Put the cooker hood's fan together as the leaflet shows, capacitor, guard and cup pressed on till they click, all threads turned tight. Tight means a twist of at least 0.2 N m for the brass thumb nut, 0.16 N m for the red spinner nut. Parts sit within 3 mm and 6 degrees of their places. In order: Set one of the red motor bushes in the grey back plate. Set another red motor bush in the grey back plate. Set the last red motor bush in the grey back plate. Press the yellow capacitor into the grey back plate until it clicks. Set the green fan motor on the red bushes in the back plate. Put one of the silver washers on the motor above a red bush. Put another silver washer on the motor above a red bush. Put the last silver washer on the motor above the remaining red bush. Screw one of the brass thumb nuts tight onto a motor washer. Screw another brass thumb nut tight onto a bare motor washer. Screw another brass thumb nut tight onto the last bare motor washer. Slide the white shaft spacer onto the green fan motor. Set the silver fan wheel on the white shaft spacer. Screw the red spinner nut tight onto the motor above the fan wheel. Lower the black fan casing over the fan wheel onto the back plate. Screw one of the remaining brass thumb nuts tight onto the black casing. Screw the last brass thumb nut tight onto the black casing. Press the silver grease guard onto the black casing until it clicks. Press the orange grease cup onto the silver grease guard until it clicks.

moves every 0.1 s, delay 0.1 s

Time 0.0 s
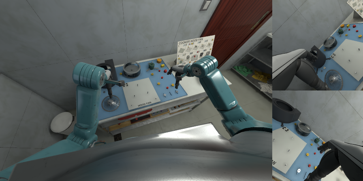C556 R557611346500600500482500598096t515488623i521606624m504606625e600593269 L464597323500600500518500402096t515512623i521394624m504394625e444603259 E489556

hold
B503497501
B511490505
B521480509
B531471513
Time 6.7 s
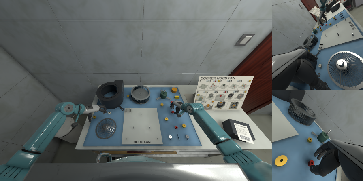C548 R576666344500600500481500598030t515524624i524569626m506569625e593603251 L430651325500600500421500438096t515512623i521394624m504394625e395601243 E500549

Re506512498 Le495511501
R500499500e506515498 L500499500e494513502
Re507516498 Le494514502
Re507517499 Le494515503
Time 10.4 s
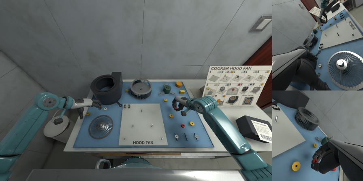C549 R561634327500600500480500598012t515532624i524557625m507560625e597602240 L430625319500600500421500438096t515512623i521394624m504394625e387594241 E500549

R446490465t502513496i499493498m500494498
R446493465
R447497465
R453503470
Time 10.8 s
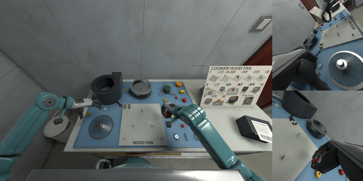C549 R540630314500600500480500598011t515533624i525557625m506560625e588607237 L430625319500600500421500438096t515512623i521394624m504394625e387594241 E500549

R462508476
R477512485
R490513493
R497508498t502510497i498494498
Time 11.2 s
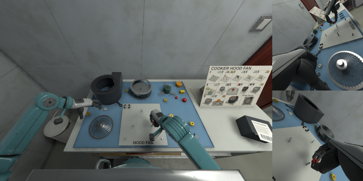C548 R524633304500600500480500598011t515533624i525557625m507560625e577611233 L430625319500600500421500438096t515512623i521394624m504394625e387594241 E500549

Rt502508498i498495498m499495498
hold
Rm500496498
R500501500
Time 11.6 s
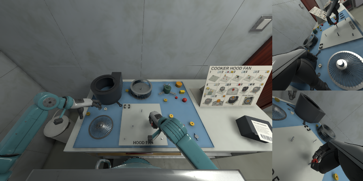C549 R523635303500600500480500598011t516532624i524558625m506560625e577611231 L430625319500600500421500438096t515512623i521394624m504394625e387594241 E500549

R500502501
R500503501
R500504501
R500505500
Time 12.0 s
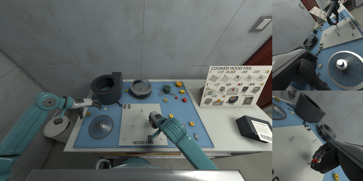C549 R523635304500600500480500598012t516532624i524558625m507560625e577611231 L430625319500600500421500438096t515512623i521394624m504394625e387594241 E500549

R500506500
R500506500
R500506500
R500506500
